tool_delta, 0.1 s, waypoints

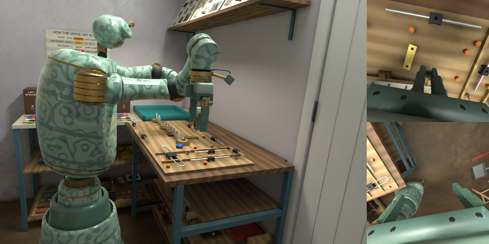R 53 169 732, 0 100 0, 21 0 -98, 110. L 92 341 1352, 1 100 -1, 30 -1 -95, 14. Base. Camera 440, 1 23 97, 100 -6 0

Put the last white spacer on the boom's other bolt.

R500500501 L481426490501499501486 B500500500
